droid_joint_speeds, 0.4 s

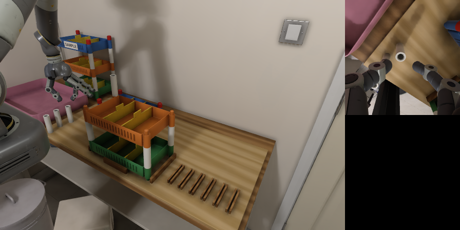R joints -17 47 34 99 -53 55 106, 489 373 954, 4 -4 -100, 64 -77 5, 38, tips 0 -32 176, 30 125 157, 0 29 178, -30 124 157. Torso joints 855. Camera -60 -571 1422, 74 45 -50, 53 -85 3

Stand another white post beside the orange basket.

[-0.03, 0.04, -0.03, 0.01, -0.02, -0.06, 0.06, 0.75, 0.000, 0.000, 0.000, 0.000, 0.000, 0.000, 0.000, 0.000, 0.000, 0.000, 0.000, 0.000, 0.000]
